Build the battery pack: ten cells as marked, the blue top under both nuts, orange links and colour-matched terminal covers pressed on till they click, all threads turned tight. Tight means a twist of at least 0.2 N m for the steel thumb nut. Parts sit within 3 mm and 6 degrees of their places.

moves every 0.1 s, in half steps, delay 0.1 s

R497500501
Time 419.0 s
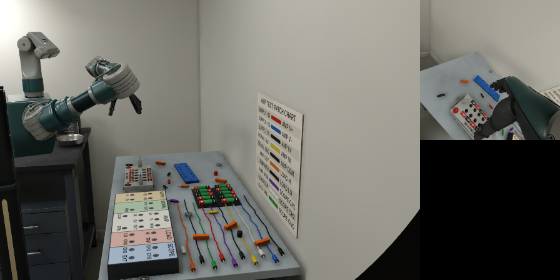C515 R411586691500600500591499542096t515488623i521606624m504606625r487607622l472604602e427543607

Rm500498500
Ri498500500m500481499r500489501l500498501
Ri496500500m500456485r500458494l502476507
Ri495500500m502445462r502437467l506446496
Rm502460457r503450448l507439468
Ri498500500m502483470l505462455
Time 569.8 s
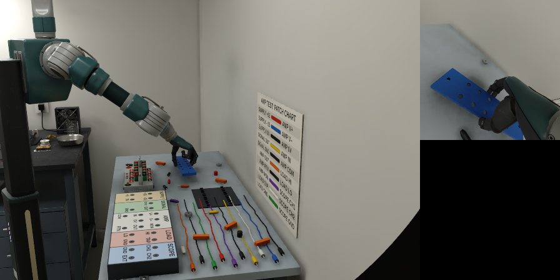C515 R472644695500600500596499527055t515511624i523581625m506581625r491540560l479540554e452577606

R411460458498506499500e495506474
R408466455500506500500e492510477
R405470456499506502500r499501499l500501499e490514481
R406472454e488516487
R405474456498504499500e485520494
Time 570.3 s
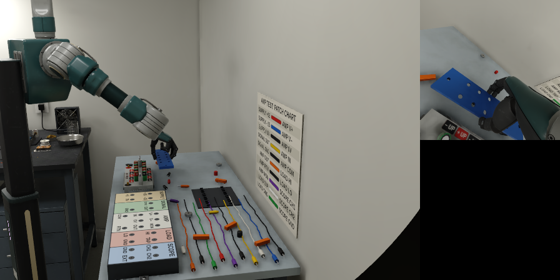C515 R450633684501600501598499522055t516511624i523581625m506581625r490541557l479540552e451578599

R413480459498506499500r500501499l500501499e482522497
R421492465500506500500e479524498
R444506473e484518498
R469520486
R489520496
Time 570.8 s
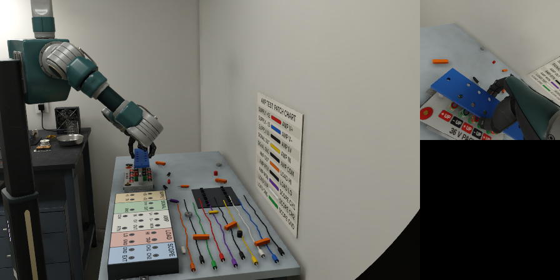C515 R429630674501600501598499518055t515511624i523581625m506581625r490542556l478542551e446584598

hold
R497502501
hold
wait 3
R498500499500502500500
hold
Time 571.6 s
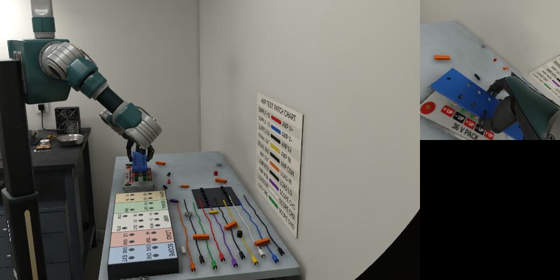C515 R428633674501600500598499518055t516511624i523581625m506581625r490542556l478542551e445585598

hold
hold
R497500501499498502500t500524496r500501499
R497504501
R497506501499498502500
R497506501
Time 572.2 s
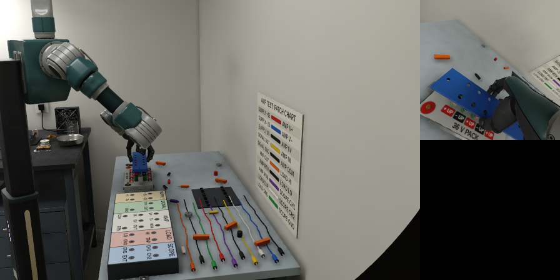C515 R428634674500600500598500518055t515511624i523581625m506581625r490543556l478542551e445585597

R498506499
R498506499
R496508500
R496510500
R497512501
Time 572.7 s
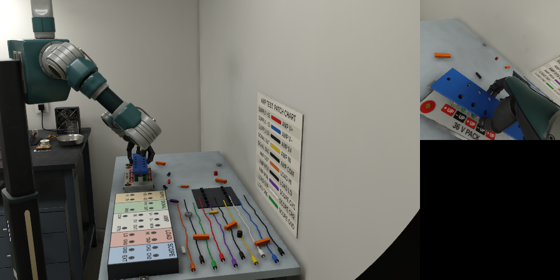C515 R428636674499600500598501519055t515511624i523581625m506581625r490543555l478542551e445585597

R498510499
R496510499
R496508499
R497508501
R497506501
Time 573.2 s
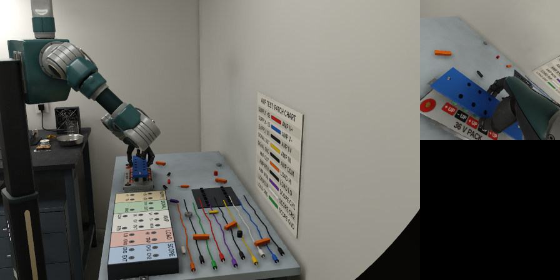C515 R428639674499600500598501519055t515511624i523581625m506581625r490543555l478542551e444586596

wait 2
Rt500512499i500494500m500493499
Rt500499500i500499500m500499500
R496502500500498500500i500501500m500501500
Rt500499500i500502500m500502500
Rt500499500i500502500m500502500
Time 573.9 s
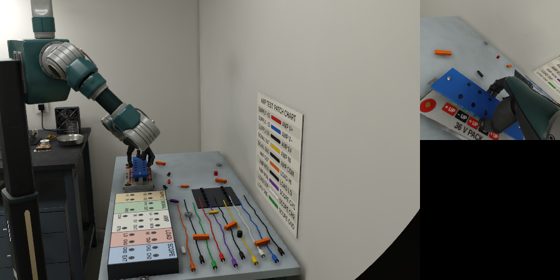C515 R428640674499600500598501519058t515509624i523582625m506582625r490543555l478542551e444586596

R498500499t500498500i500503500m500503500
R498498499500498500500t500495500i500505500m500505500r500499504l500499503
R498494499t500497500
R498476499500498500500r500498507l501498506
R502458494500494500500r500499503l500499503
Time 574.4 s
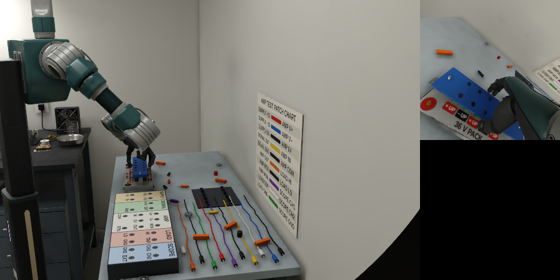C515 R428639674499600500598501521067t515505624i523588626m506588625r490542559l478541553e444586596

R513454477500482500500m501501500r500500502l500500503e531460465
R525464458500468500500r500500502l500500502e540438432
R534482447501462498500e539428408
R536498441500462500500r500500502
R536506441500462500500r500500502l500500501
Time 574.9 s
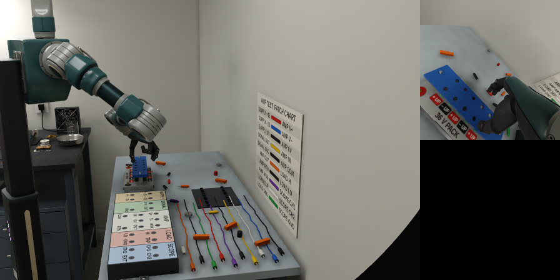C515 R435631665500600500590500543068t515505624i523588625m507589625r490541564l478540558e451575584

R536510441502460501500
R536512441502460501500
R536512441500462500500r500499501l501499501
R536512441500462500500
R536512441502462501500
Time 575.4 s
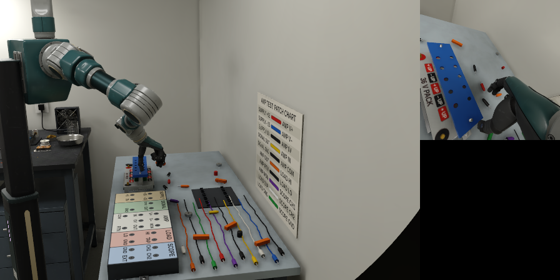C515 R445634648500600499570501571068t515505624i523588625m507589625r490540566l479539559e451556559

R536512441502462501500
R536512441500460500500
R536512441500460500500
R535512443502462501500
R528510455503470499500
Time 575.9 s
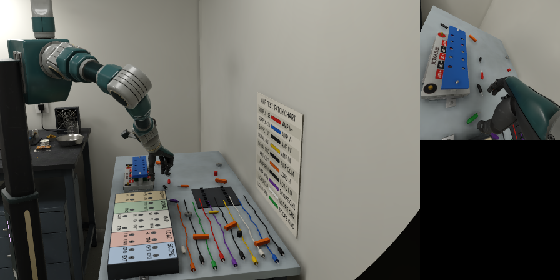C515 R455638632500600499540501591068t515505624i523588625m507589625r490540566l479539560e446540546

R520506465501476498500
R514506471500480500500
R515506474500482500500
R514506475500482500500
R511504477500484500500
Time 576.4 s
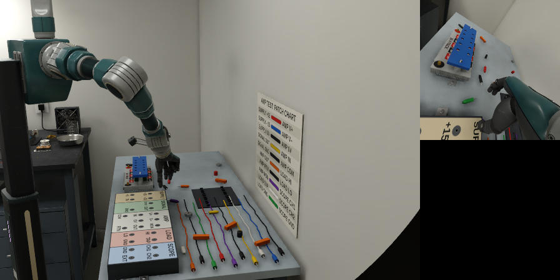C515 R461640623500600499521501598068t515505624i523588625m507589625r490540566l479539560e444535542

R510504480498486499500
R507506481498486499500
R507504483500486500500
R510504480501484498500
R519506469501478498500
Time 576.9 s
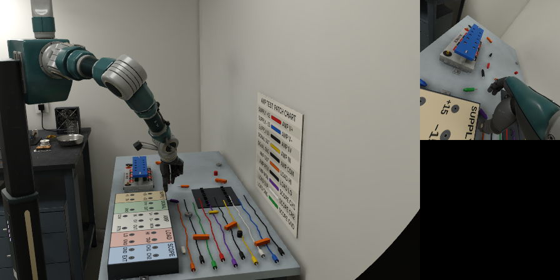C515 R465641617500600499509501600068t515505624i523588625m507589625r490540566l479539560e443533542

R526508456500470500500
R531508448502464501500
R535510445502460501500
R537510444501460498500
R537512444501460498500
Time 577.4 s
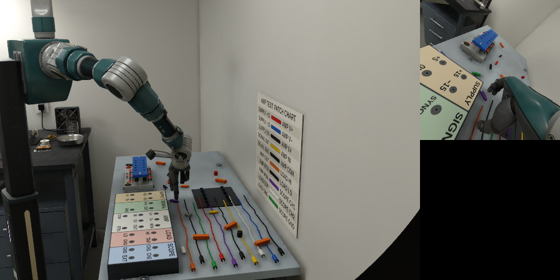C515 R473644604500600500479500598068t515505624i523588625m507589625r490540566l479539560e443534542

R536512441500462500500e517516522
R534514440498462499500e523518528
R534514447498464499500
R528514455500470500500
R517516468500478500500
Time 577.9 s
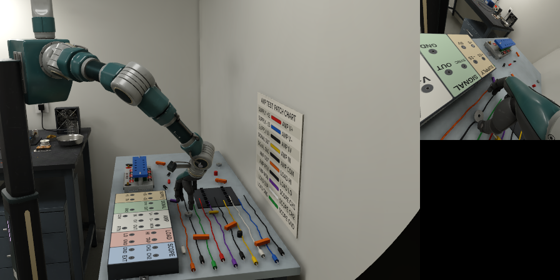C515 R482648589500600500448500585068t515505624i523588625m507589625r490540566l479539560e448538548

R508518480498486499500
R502514490
hold
hold
hold
R497508501501500498500t500505500i500496500m500495500
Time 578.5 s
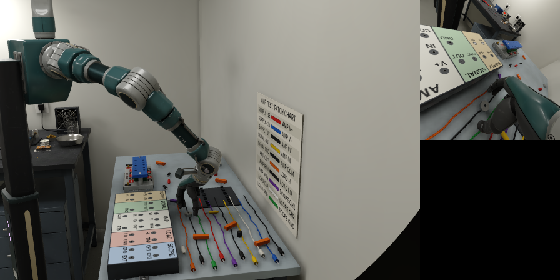C515 R485651585501600500441501581068t515505624i523588625m507589625r490540566l479539560e450542551

R497516501499500497500t500510500i500490500m500490500
R497518501t500512500i500488500m500488500
R497514501t500511500i500488500m500488500
R497508501t500504500i500498500m500498500
Rt502523495i499489498m499489497r500501498l500500498
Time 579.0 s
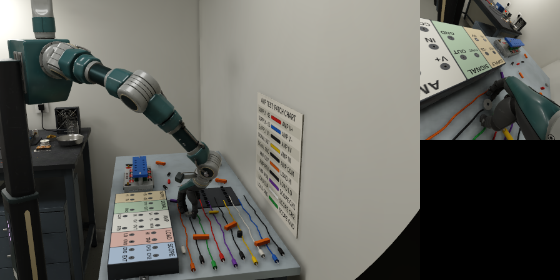C515 R485655585502600499441502581041t515518624i523574626m507574625r490540566l479539560e451545553

Rt500501500i500497500m500497500r500501500l500501500
Rt500503500i500497500m500498500l500500501
Rt499493502i501502501m500502502r500500501l500500501
Rt500502501i501496500m500497501
Rt500503500
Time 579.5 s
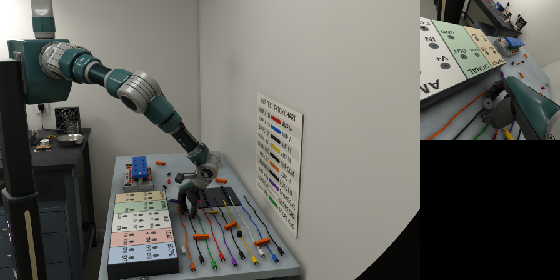C515 R485655585502600499441502581032t515524624i524570625m506571625r490541566l479539560e451545553

Rt500505500i500495500m500495500
Rt500505500i500495500m500495500
Ri500495500m500495500
Rt500501500i500494500m500495500
Rt500503499i499499499m500499499
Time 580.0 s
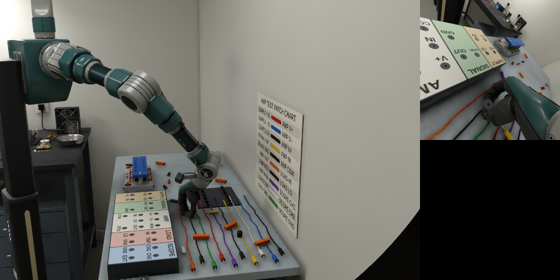C515 R485655585502600499441502581020t515529625i524563626m506564626r490541566l479539560e451545553

Rt501509497i499498498m500498498r500500498l500500498
Rt501514496i499497498m500496498r500500497l501500497
Rt501512497i499495499
R496490500t500510497r500500497l501501497
R495476502500498500500m500494498r500500497
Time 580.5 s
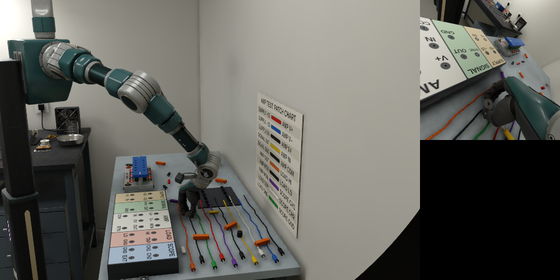C515 R485655585502600499441502581018t516531624i524564625m506565625r491540563l479539557e451545553

R487462510501494498500l500500498
R474454526501486498500r499500497l500500498
R458452546500480500500
R442456565499474502500r500501497l500501498
R434464575500470500500
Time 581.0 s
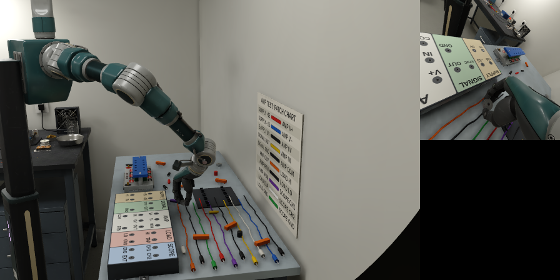C515 R479645592502600499432502573018t515531624i524563625m507564625r490540559l479540553e449539549

R431470578500470500500
R429472577502470501500r500501498l500501498
R428472579501470503500
R428474579499470502500
R430474580500470500500t501509498r499501499e525504536
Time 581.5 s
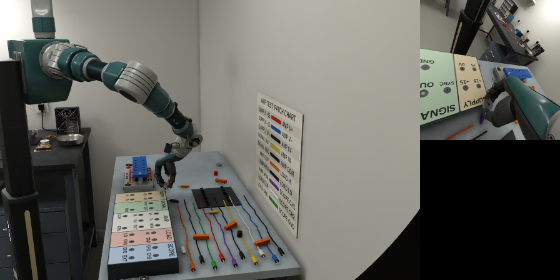C515 R462638613502600500415502552018t515531624i524563625m507564625r490542556l478542551e450538550

R431474578500468500500
R431474578500468500500
R429476577500470500500
R428478579502470501500
R433486572501472503500
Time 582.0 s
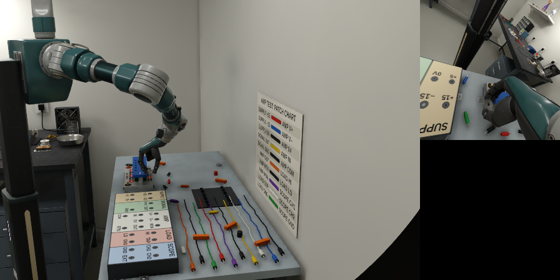C515 R444631634503600500404502526018t515530624i524563625m507564625r490543556l478542551e457541562

R441494563499474502500e525518572
R458506546500480500500e518516559
R475520525500488500500e509516538
R489522506e502510516
hold
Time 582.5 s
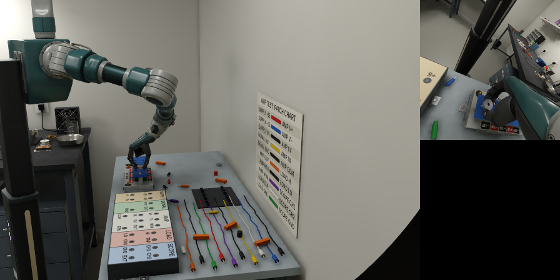C515 R434633647501600500400502508018t515530624i524563625m507564625r490543556l478542551e463546578

R496502499503500499500
R496498500
R497498501
Re497508497
Re493518491
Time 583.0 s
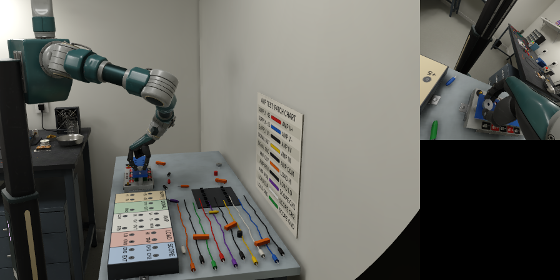C515 R434634647502600501400502508018t515530624i524563625m507564625r490543556l478542551e463546578

Re490524487
Re488526487
hold
hold
hold
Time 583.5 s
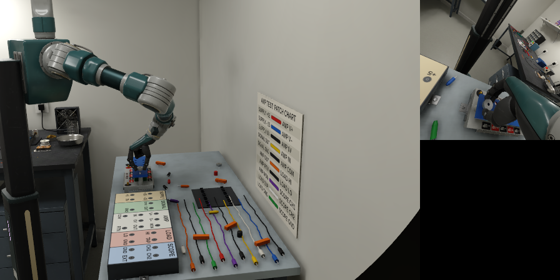C515 R434634647502600501400502508018t515530624i524563625m507564625r490543556l478542551e461551575

R497500501
R496504499497500501500
R497506497497498503500
R496506499
R497506501
hold
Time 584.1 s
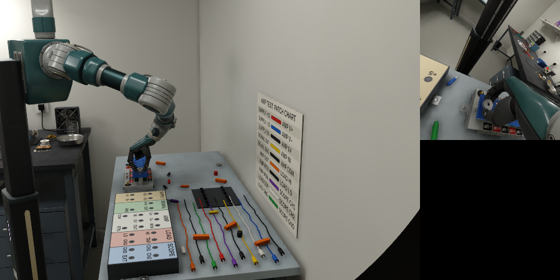C515 R434635646500600500400500508018t515530624i524563625m507564625r490543556l478542551e461551576

R496504499
R496504499
R497504501
R497502501
R498502499
